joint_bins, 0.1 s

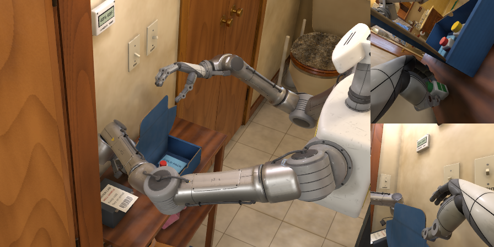R joints 24 30 -6 110 82 -45 -1, 676 -133 269, 19 83 -53, 70 26 66, 68, tips 12 9 134, 25 93 135, 7 93 135, -12 93 131. L joints 61 26 -55 56 110 -59 -95, 745 40 40, 27 -27 -93, 33 93 -17, 29, tips 15 -29 134, 25 -74 135, 7 -75 135, -11 -72 131. Torso joints 784. Base. Camera -70 1306 1426, 33 -71 -62, -88 -46 5

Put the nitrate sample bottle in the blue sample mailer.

128 128 128 128 128 128 128 167 128 128 128 128 128 128 128 128 128 128 128 128 128 129 127 128 129 129 129 28 128 127 128 128 129 128 128 128 128 128 129 128 129 128 128 128
